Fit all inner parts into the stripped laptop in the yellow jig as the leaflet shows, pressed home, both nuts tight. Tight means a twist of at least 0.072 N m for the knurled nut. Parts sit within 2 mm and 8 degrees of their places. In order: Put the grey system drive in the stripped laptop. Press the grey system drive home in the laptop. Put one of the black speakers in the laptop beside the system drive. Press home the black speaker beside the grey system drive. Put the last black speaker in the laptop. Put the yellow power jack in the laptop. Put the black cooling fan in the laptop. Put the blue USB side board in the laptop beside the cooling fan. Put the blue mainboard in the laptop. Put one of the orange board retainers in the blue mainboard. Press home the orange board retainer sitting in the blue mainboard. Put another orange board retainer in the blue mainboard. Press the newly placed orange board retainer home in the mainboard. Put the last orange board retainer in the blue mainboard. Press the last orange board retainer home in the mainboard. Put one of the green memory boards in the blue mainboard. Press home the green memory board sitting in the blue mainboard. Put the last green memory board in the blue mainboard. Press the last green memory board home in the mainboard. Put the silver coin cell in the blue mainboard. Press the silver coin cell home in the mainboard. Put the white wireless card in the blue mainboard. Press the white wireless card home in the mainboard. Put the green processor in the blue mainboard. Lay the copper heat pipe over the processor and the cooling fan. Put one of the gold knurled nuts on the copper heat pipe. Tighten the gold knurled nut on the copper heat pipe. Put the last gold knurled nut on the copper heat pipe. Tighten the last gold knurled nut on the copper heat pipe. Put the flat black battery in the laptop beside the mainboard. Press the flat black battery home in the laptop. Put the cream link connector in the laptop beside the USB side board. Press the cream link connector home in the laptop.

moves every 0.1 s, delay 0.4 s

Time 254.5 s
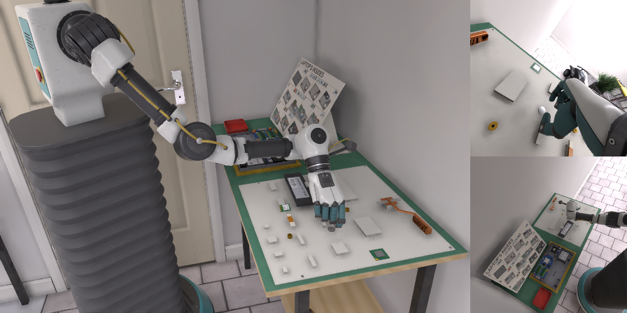C527 R555650448501600495518495402015t517525606i517566607m506543573r490540565l479539559e470594466

Rt500499501
Ri500501500
hold
R499503500
R499509500501500499500
R499512500
R499512500
R499510501
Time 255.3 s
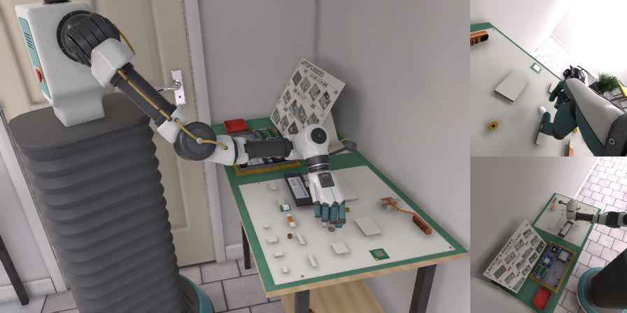C527 R555650448501600495518495402014t517526606i517568608m506543574r491540566l479539559e470593466

R498507501
R498503501
hold
R498501500
hold
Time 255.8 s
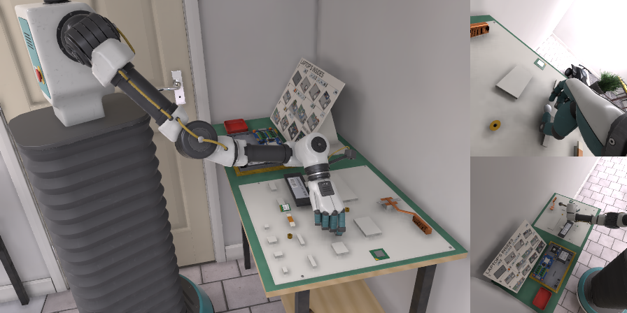C527 R555657448501600496518495402014t517526606i517568608m506543574r491540566l479539559e470593468

Rt500504501i500495500
hold
Rt501504501i501495500
Ri501495500
Rt501502500i501495500
Rt500498500i500495500
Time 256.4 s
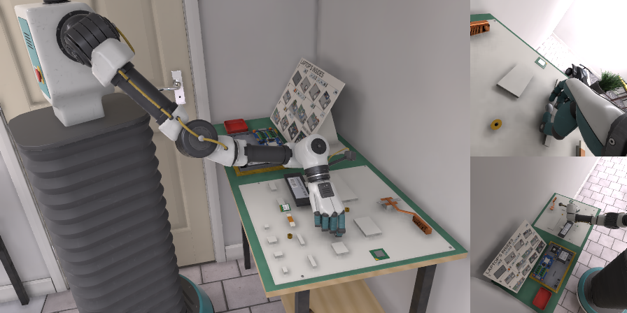C527 R556657448502600496518496402012t517528606i517566608m506543574r491540566l479539559e471593469

Rt500499500i500499499r500500499
Rt500501500i500499499m500500498r499500497l500500498
Rt500502500m500500497
Rt500502500i500498499m500500497r500500497l500500497
Rm500500497r500500497
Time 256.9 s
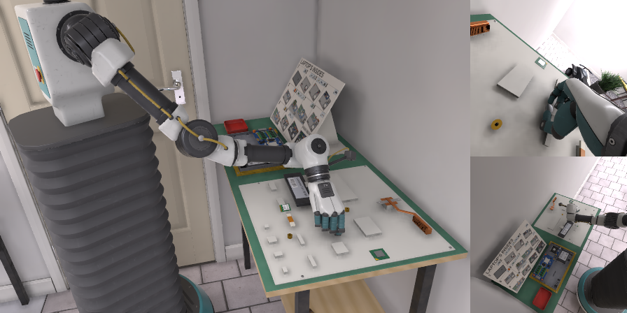C527 R556657448502600496518496402008t517529606i518560608m506543574r491540566l479539559e471593469

hold
Rm500500497r500501498l500501499
hold
hold
hold
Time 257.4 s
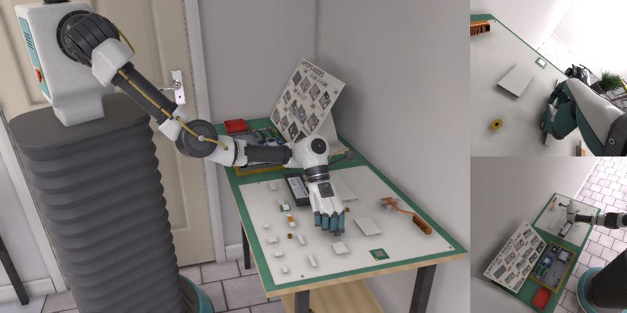C527 R556657448502600496518496402007t517530606i518561608m506543570r490540562l479539556e471593469

R498494499
R497485500
R497473503500497500500
R496467509500494500500
R494472520500487500500
R490482532500480500500
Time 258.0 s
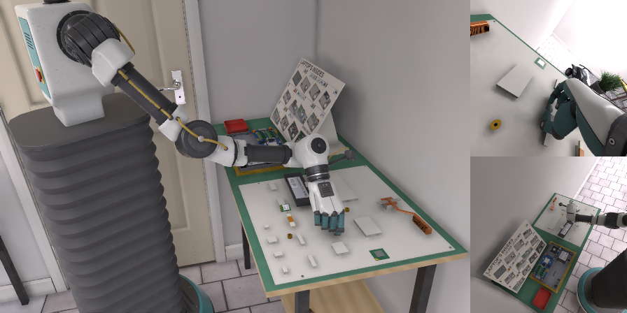C527 R555655448501600496518495402007t518530606i518561608m506543568r490541561l478540555e470594467

R488491542499474500500
R488496546499471500500
R487499549500469500500
R487499548500469500500
R487499548500469500500
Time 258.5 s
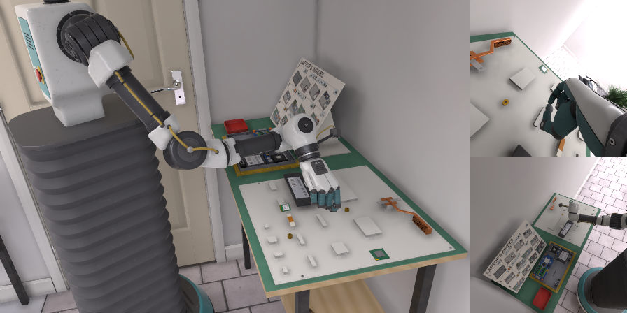C527 R552644460503600496545495411007t518530606i518561608m506543568r490541561l478540555e461599462

R487499548501470500500
R487498549501469500500
R487499549500469500500
R488499548500469500500
R487499548500469500500
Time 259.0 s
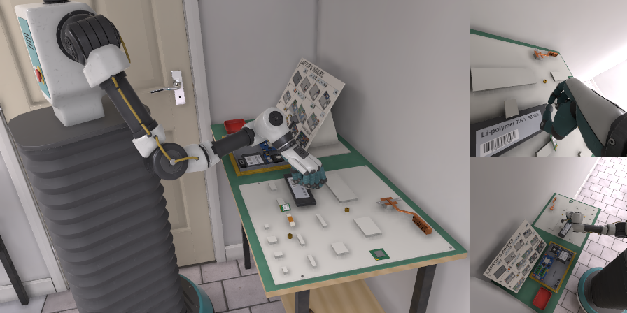C527 R544644486505600497586495450007t518530606i518561608m506543568r490541561l478540555e447607467

R487498548500469500500
R488499548501469500500
R488498548501470500500
R488499548500469500500
R488498548500469500500
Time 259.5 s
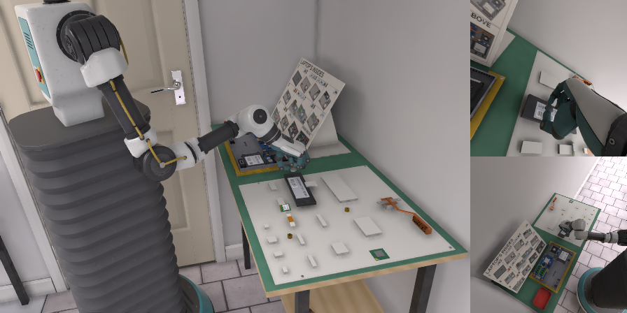C527 R537644512505600500600495505007t518530606i518561608m506543568r490541561l478540555e439610476

R488498548500469500500
R487499548500469500500
R487499548500469500500
R488499548500469500500
R488498548501469500500
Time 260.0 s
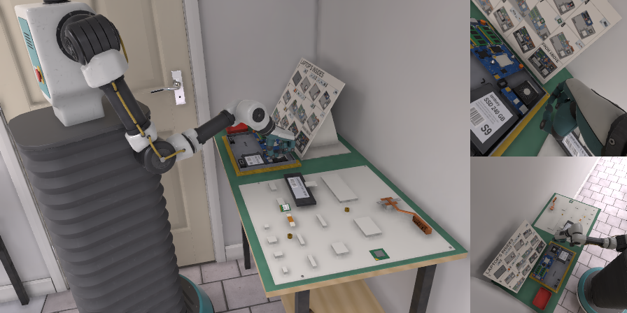C527 R530644538504600502581495558007t518530606i518561608m506543568r490541561l478540555e439609487

R487498547500469500500
R487498546500470500500
R489498542500473500500
R491499536500477500500
R493505526500483500500
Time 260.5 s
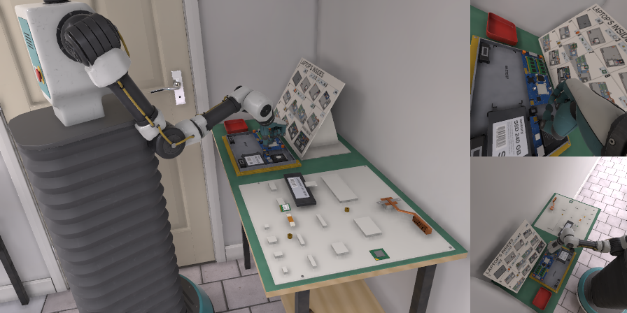C527 R523644563502600504536495593007t518530606i518561608m506543568r490541561l478540555e445604502

R494512516501489500500
R496514507501495500500
R498510502
R499505500
hold
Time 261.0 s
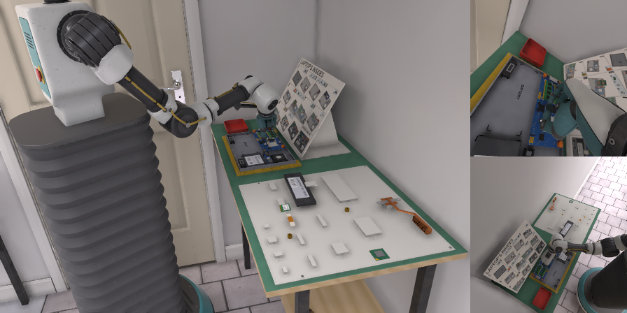C527 R518647580500600505499495600007t518530606i518561608m506543568r490541561l478540555e453595513

hold
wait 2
R499498500
hold
hold
R499499501500500497500
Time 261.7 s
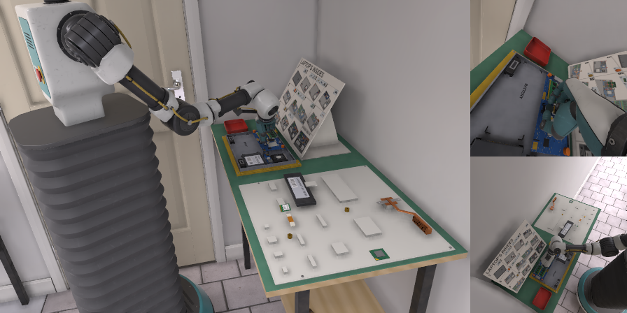C527 R518650581500600505498495600007t518530606i518561608m506543568r490541561l478540555e454594514

R499499501501500495500
R497499501502500494500
R497498501502500494500
hold
R499499501
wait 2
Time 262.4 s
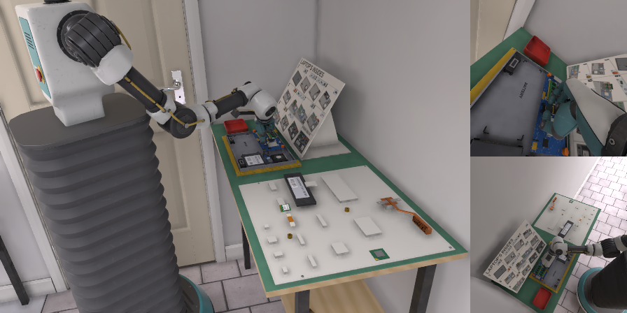C527 R518650581508599508498493600007t518530606i518561608m506543568r490541561l478540555e450597513

hold
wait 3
R499500501499500501500
R499501501498500502500
R499502500499500503500
R498502500
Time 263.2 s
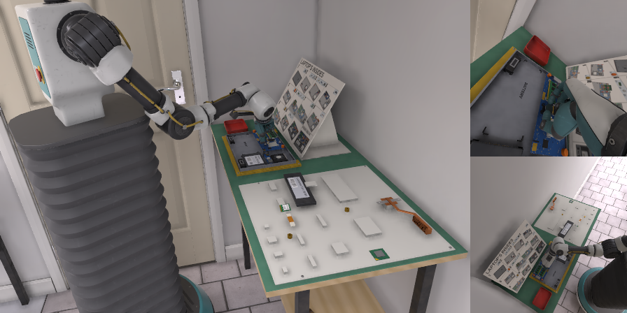C527 R518651581509599508498492600007t518530606i518561608m506543568r490541561l478540555e450597513

R499501500500500500500
hold
hold
Ri500499500
Rt500499500i500501500
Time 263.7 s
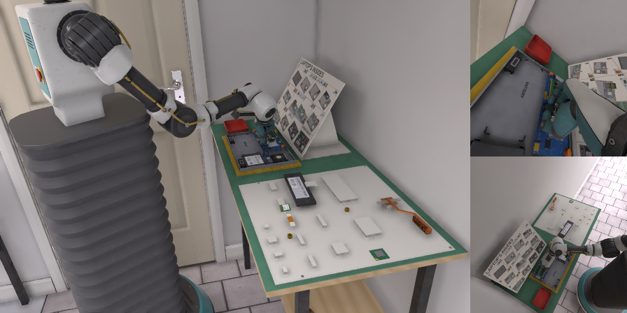C527 R518652581506600506498494600007t518530606i518561608m506543568r490541561l478540555e452596513

Rt500496500i500503500
Ri500504499
R498499500t500498500i499505500m500500502r500500502l500500501
Rm500500504r500499503l500500502
Rm500500505
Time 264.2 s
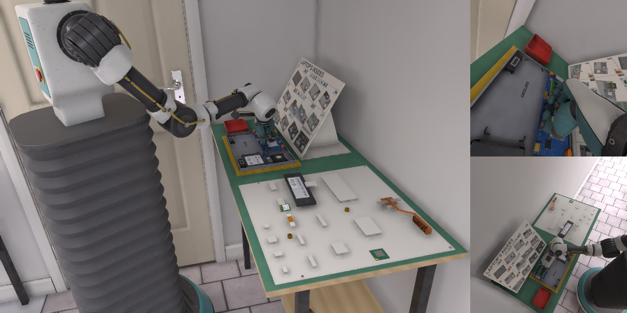C527 R518652581506600506498494600009t518529606i518562608m506543568r490541561l478540555e452596513

Rr500500502l500500502
Rr500500502
hold
Rl501499501
hold
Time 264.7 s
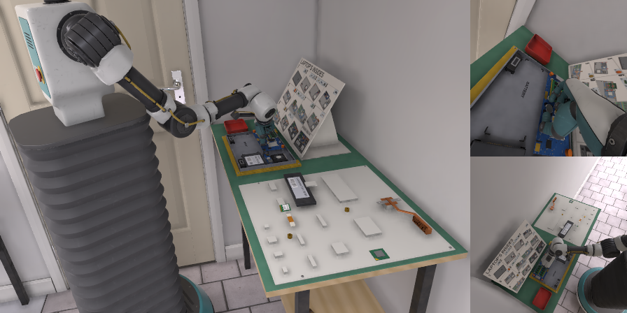C527 R518652581506600506498494600013t518527606i517567608m506543573r490540564l478540558e451596513

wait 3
R499495501
R499492501
R499491500m500500501
R499493500499500500500t500505500i501495500r500500501l500500501
R501496499496500503500
R503497500494500506500i501495500
R503498499496500505500t500502500i500495500
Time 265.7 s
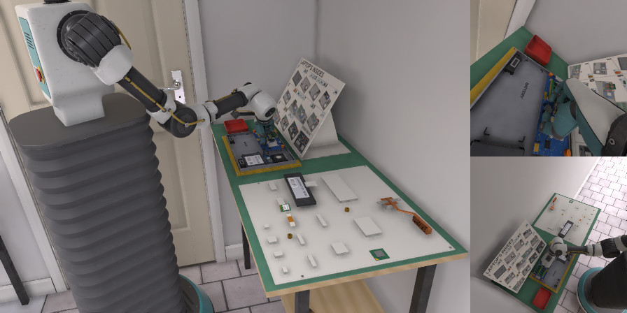C527 R518651581506600506498494600013t518527606i517567608m506543573r490540565l479539559e451596513

Ri500495500
Rt500502500
R498499500t500503500
R498501501t500504500
R499503501i500499500
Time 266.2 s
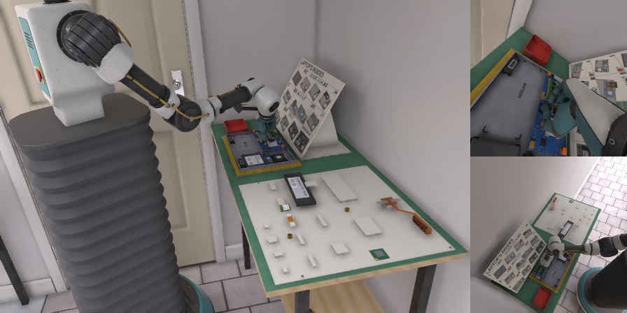C527 R519650581500600500498500600005t518532606i518560608m506543574r490540566l479539560e456592516

R499504501t500500499i500498499r500500499l500500499
R499504500t500500499i501497499m500500498r500500497l500500498
R498505499i500499499m500501500r500500499l501500500
R498507499t500502499i500498499m500500498r500500499l500500499
R497509499m500500498r500501498l500500498
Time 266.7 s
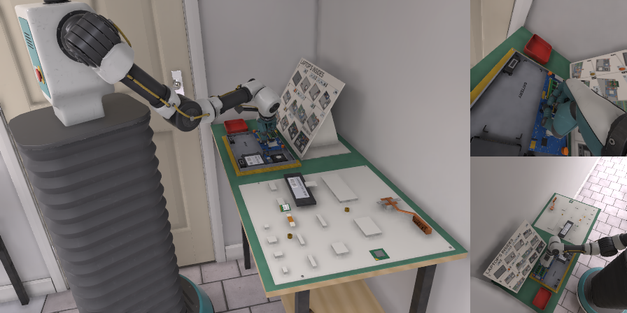C527 R519651581500600500498500600000t518536607i518557608m506543574r490540566l479539560e456592516

R497512498m500500497r500500497
R497515498m500500497r500500497l500500498
R497518497r500501498l500501498
R496520497
R496521496
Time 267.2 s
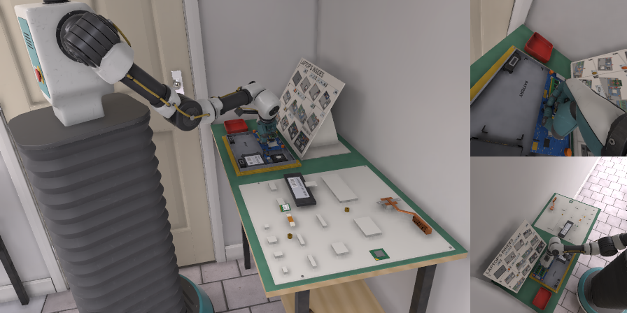C527 R519653581500600501498499600000t518536605i519555606m506543571r490540563l478539557e456591516

R496522496
hold
hold
R496515496m500500499
R496507496t499499503i499501503m500500501r500500501l501499501
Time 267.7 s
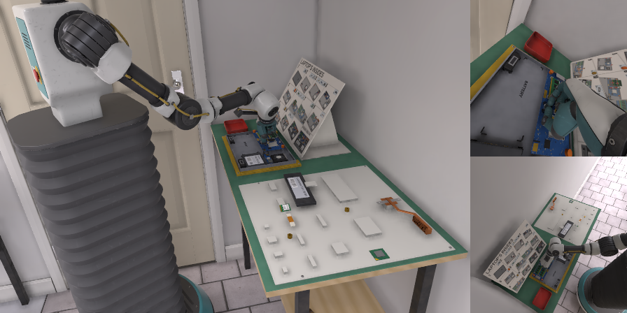C527 R519653581501600502499498600000t518537603i519554604m507544569r490541561l478540555e457591516

R497493496t499498503i499503503m500500502r500500502l500500502
R497479493t499492503i498510503m500499504r499500503l500500503
R498472485499499500500t499484501i498520501l500500502
R499476473t499487500i498517500m500500502r500500502
R500487457499498500500t499489501i499510500m500501502r500500502l500499501
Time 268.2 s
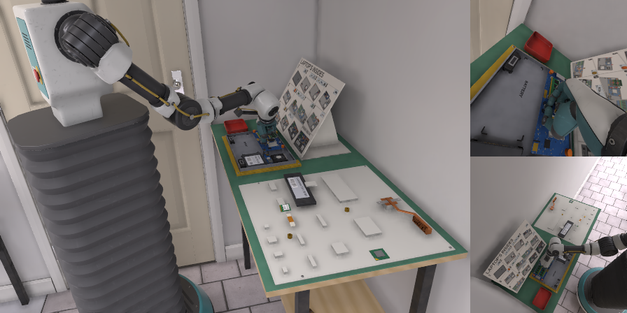C527 R519653581500600501499499600000t518538604i519555605m507543569r490541561l479540556e455592516

R503495444498497500500t499495500
R504499437498497500500r500499501
R504499435498497501500r500499501l501500501
R504499434498497501500
R503499435498497500500
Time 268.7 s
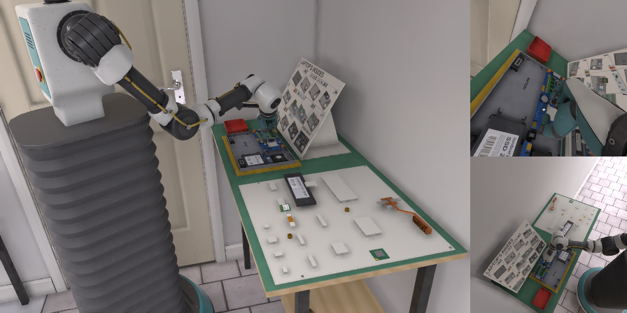C527 R520644566500600499496501600023t517521607i517574607m507543573r490541565l478539559e454599503

R503499435498497500500
R503498435498497500500
R504499433497497500500
R504499434497497500500
R503498436498497500500
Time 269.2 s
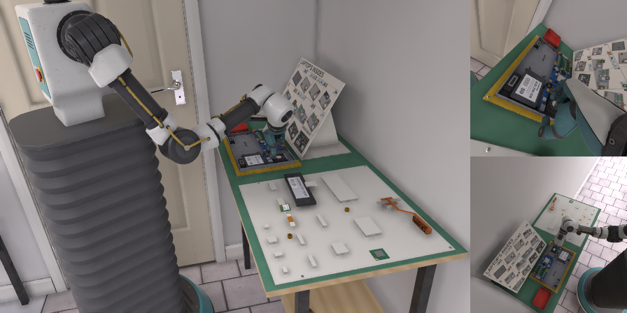C527 R523644531501600495491505599025t516519606i517574608m507544574r490540566l479539560e458602473

R503498436498497500500
R503499442498497500500
R503500450
R502503461499498500500
R501507472
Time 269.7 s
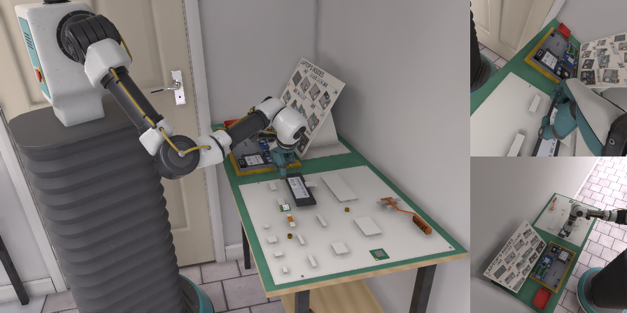C527 R527644495502600491485509598025t516519606i517574608m507544574r490540566l479539560e461591440

R500509486
R499509495499500500500
R499505501
hold
R499499501
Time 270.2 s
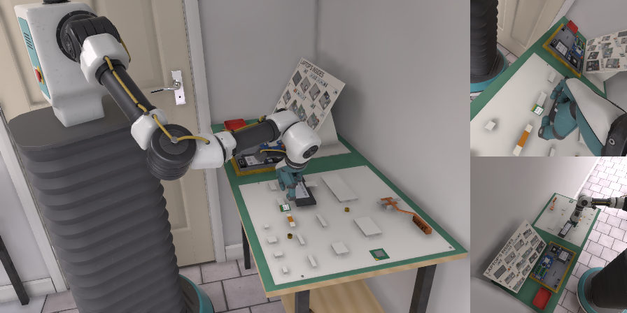C527 R529646473502599490482511598025t516519606i517574608m507544574r490540566l479539560e462582429

hold
hold
hold
hold
hold
hold
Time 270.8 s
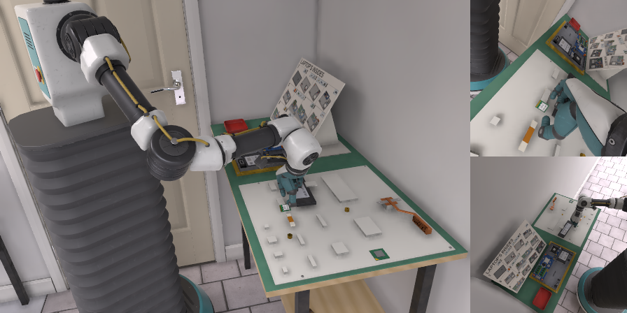C527 R529649472502599489482511598025t516519606i517574608m507544574r490540566l479539560e462583430

R500499501
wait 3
R499502501
R499507501500499500500
R498510501
R498510501500499500500
R499508499
R500505497
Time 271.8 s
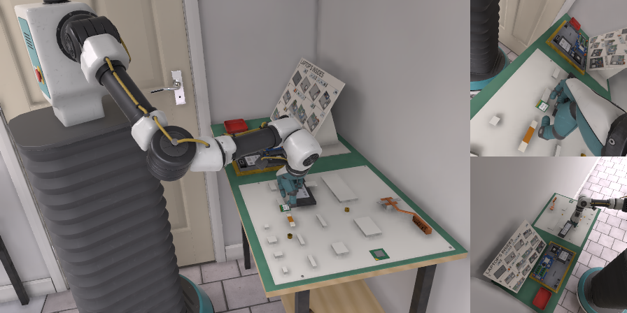C527 R529651473502599489481511598025t516519606i517574608m507544574r490540566l479539560e462584432

R501502494
R501500491
R501499489
R501499489
R501499491
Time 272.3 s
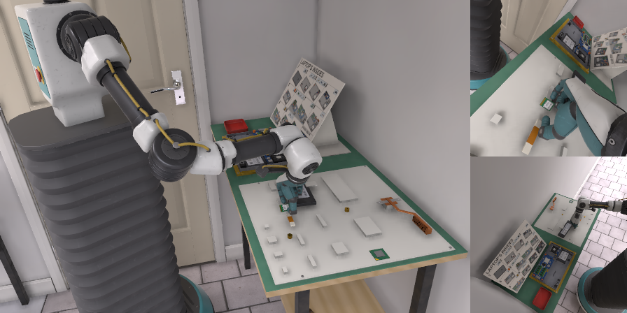C527 R529655471502599489480511597025t516519606i517574607m507544574r490540566l479539560e462586434

R500497494
R499492499
R499486501
R499480502
R499478501
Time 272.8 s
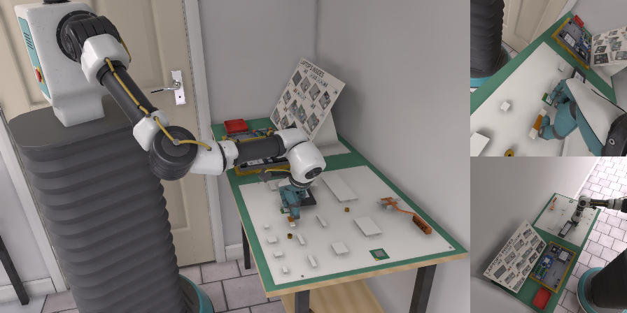C527 R530655466502599489480511597025t516519606i517574608m507544574r490540566l479539560e462584432

R499482501
R499488501
R499493501
hold
hold
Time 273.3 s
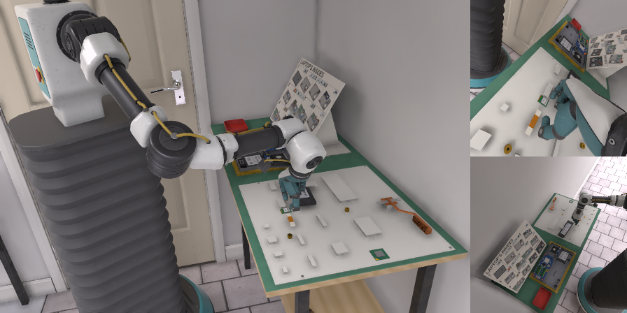C527 R530646466502599489480511597025t516519606i517574608m507544574r490540566l479539560e463578426

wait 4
R501498502500503500500t501511500i501488500
R504498505501508500500
R507498508502515500500i501488500
R510498512503521500500t501506500
R514498515504528499500i501495500
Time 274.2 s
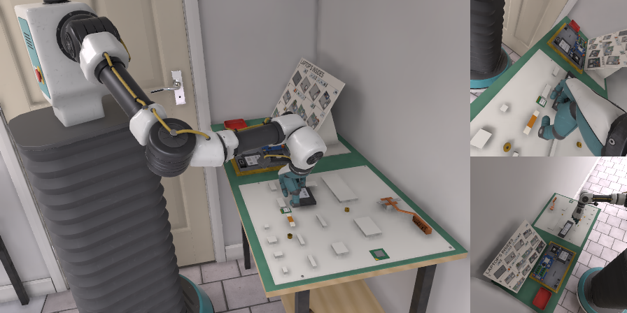C527 R530645467502599489482511598022t516521606i517572608m507544574r490540566l479539560e463577426

R516498517504533499500t500504500
R515497517504532499500t500499500
R513497516504529498500t500498499i500496499m500500498r500500498l500500498
R511498514503524498500t500502500i500499500m499500500r500500499l500499500
R508498511502518498500t500501500i500499500l500499500
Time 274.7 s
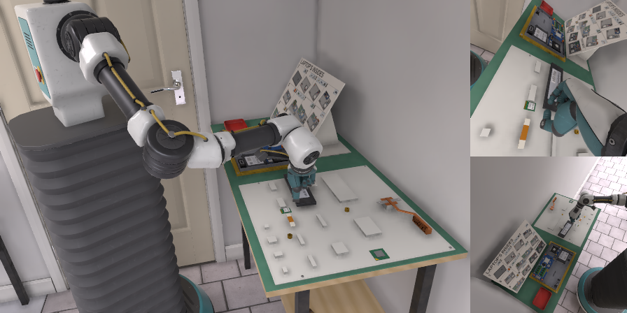C527 R537645473498600495524506597003t518533607i518559608m507544574r490540566l479539560e461579425

R505498508501512498500t500502499i500499499m500500499r500500499l500500499
R502499504500508499500t500500499i500500499m500500501r500500501l500501500
R501499502t500501499i500499499m500500499r500500499l500501499
R500498501500501500500t500500501i500500501m500500501r500500501l500500501
Rt500501500i500499500m500500499r500500499l501500499
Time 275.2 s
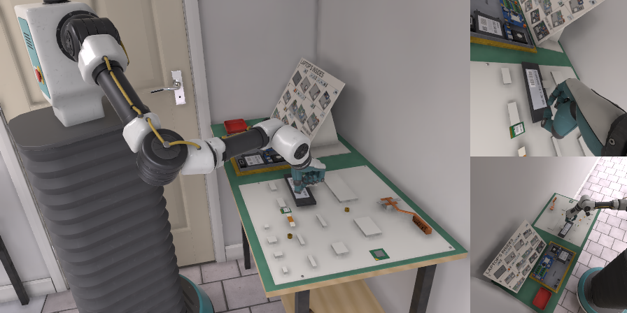C527 R542644480500600500560500580001t517534606i519557608m506544573r490540565l479539559e457584427

Rt500501500m500500497r500501498l501500498
R499499501t500502500i500501500m500500501r500500501l500500501 B499500500
Rl500500502 B490500500
Rt500501501l500500502 B475500500
B463500500
B459500499
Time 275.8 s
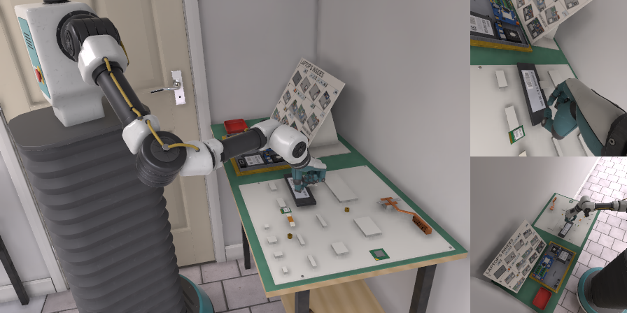C527 R542644480500600500563500578000t517535606i519556607m506544571r490541564l479539557e456585427

B466500499
B481500499
hold
hold
hold
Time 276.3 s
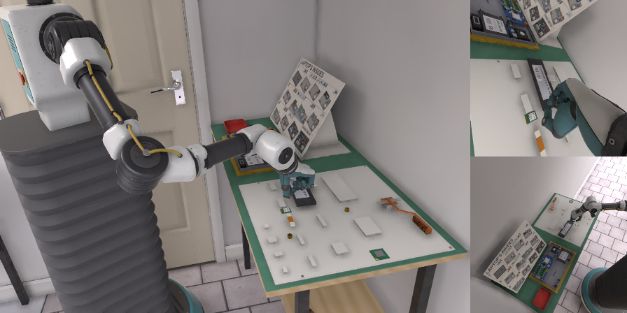C527 R527643469501600501563499578000t518536607i519557607m506543574r490540566l479539559e442584417

hold
hold
hold
hold
hold
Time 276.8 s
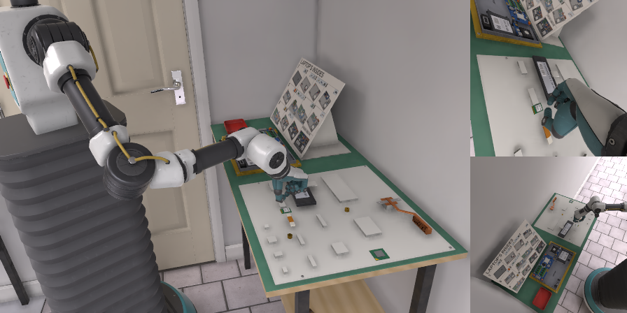C527 R529645470499600500563500578000t518536607i519557607m506543574r490540566l479539559e441585417

hold
hold
hold
hold
hold
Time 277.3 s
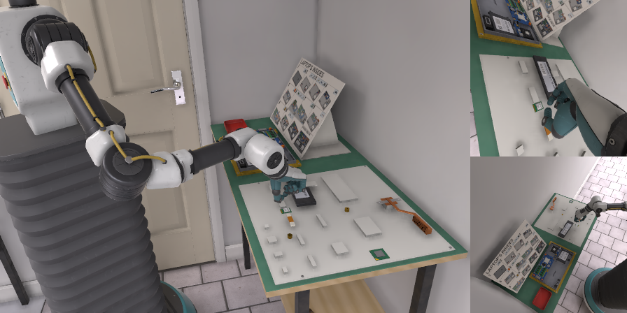C527 R527644469500600500563500578000t518536607i519557607m506543574r490540566l479539559e441585417

hold
R499499501500504500500
R499499501500509500500
R499498502500517500500
R499498503500525500500
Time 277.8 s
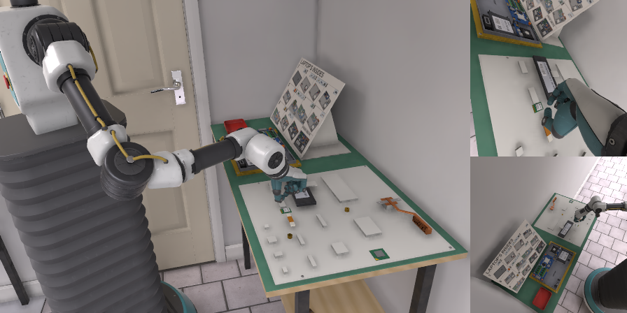C527 R527644469500600500563500578000t518536607i519557607m506543574r490540566l479539559e441585417

R499498504500532500500
R500499504499536500500
R500499504499535500500
R500500504500531500500
R500506503500523500500
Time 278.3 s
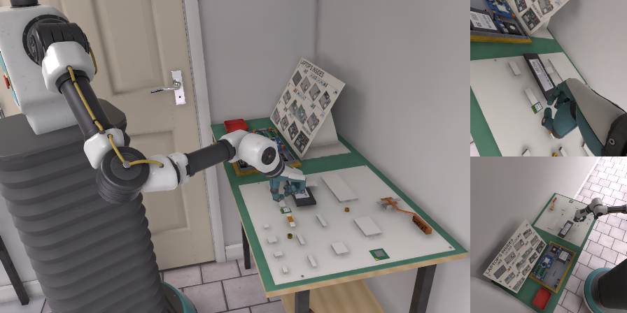C527 R527644469500600501583500556000t518536607i519557607m506543574r490540566l479539559e436591419

R500512502499515500500
R500513501499508500500
R500509501
R499505500
hold
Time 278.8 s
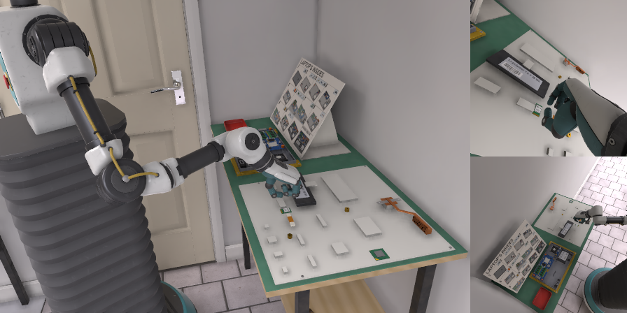C527 R527646471500600501600500506000t518536607i519557607m506543574r490540566l479539559e431601434

R499499501
hold
hold
hold
hold
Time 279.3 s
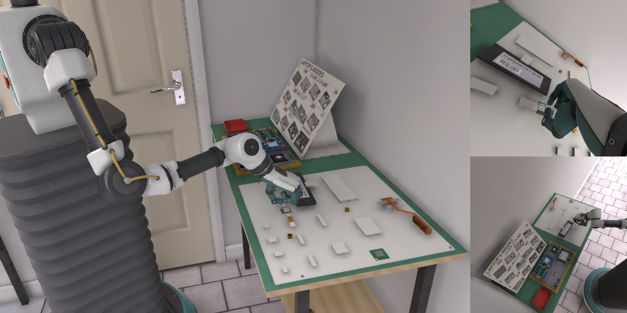C527 R527650471500600500600500501000t518536607i519557607m506543574r490540566l479539559e430602436

R500502500
R500507500
R500510501
R500511501500500499500
R500509500
R499507501
R497504500
R495502500
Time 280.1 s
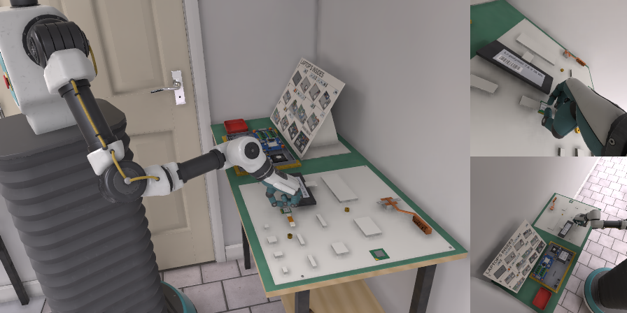C527 R528655471500600500600500501000t518536607i519557607m506543574r490540566l479539559e429603438

R492502499
R490502498i499501501
R489501497
R488501497
R488502497
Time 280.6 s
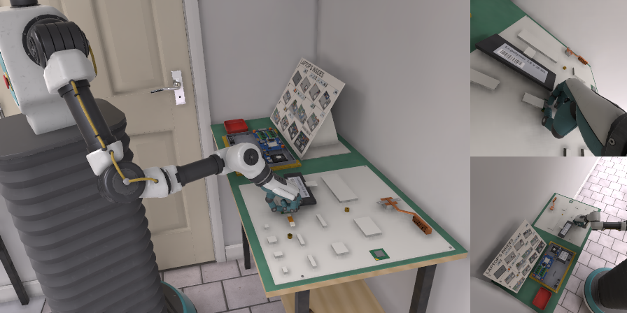C527 R527657471501600500600499501000t518537606i519557607m506543574r490540566l479539559e428604437

R489502498
R489501498t500499501
R490500498i500500502
R494496499
R497492500500499500500t500492500i499507501
